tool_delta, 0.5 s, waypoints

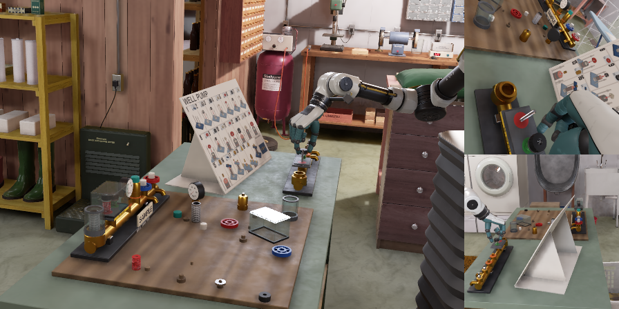R 247 493 1783, 1 100 1, -84 2 -54, 16, tips 15 25 124, 15 69 126, 6 44 74, -10 41 65, -21 40 59. Base. Camera 1482, 1 28 96, 100 -4 0

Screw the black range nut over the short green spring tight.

R499501499499500391500t500500500i500500500m500500500r500500500l500500500 B500500500
